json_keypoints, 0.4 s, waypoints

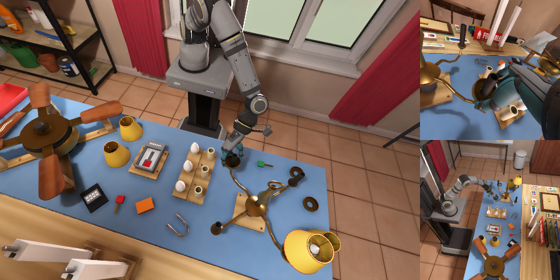R 481 286 899, 29 25 -92, 67 -74 1, 35, tips 13 7 105, 13 71 106, 5 38 52. Base. Camera 818 262 1511, -54 -10 -83, -28 96 6
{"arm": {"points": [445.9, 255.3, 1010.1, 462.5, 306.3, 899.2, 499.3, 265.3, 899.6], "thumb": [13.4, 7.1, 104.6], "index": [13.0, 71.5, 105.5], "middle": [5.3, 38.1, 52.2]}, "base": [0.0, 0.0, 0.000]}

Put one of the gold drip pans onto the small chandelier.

{"arm": {"points": [446.0, 255.2, 996.1, 467.6, 300.6, 885.3, 494.2, 271.0, 885.5], "thumb": [13.6, 20.7, 103.7], "index": [13.8, 58.0, 104.6], "middle": [5.3, 37.6, 52.5]}, "base": [0.4, -0.9, 0.000]}
